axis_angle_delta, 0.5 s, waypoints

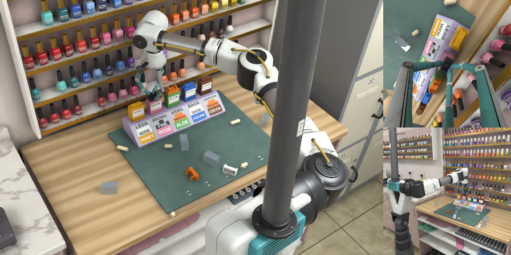R 774 -208 133, 3 0 -100, 99 -10 3, 13, tips 0 -17 196, 4 10 195, -2 10 194. Base. Camera -329 477 1192, 58 -45 -68, -59 -81 4

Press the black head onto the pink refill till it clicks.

position: 0.0 0.0 0.1; rotation: -0.33 -0.94 -0.11 0.3; gripper: 1.7; thumb: 0.0 -0.2 -0.1; index: 0.2 0.1 0.0; middle: -0.1 0.1 0.1
base: 0.0 0.0 0.0
